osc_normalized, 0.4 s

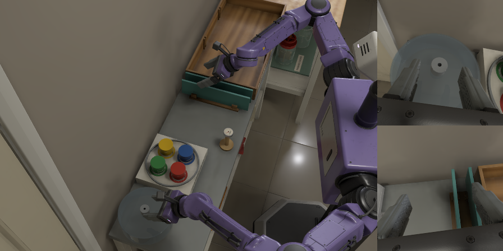R 545 -332 187, 72 -13 -68, -18 -98 0, 94. L 675 213 128, 74 -20 -64, -26 -97 0, 60. Camera 490 764 1395, 6 -57 -82, -100 -10 -1

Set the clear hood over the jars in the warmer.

[0.000, 0.000, 0.000, 0.000, 0.000, 0.000, -1.00, 0.161, -0.042, -0.182, 0.000, 0.000, 0.000, -0.28]
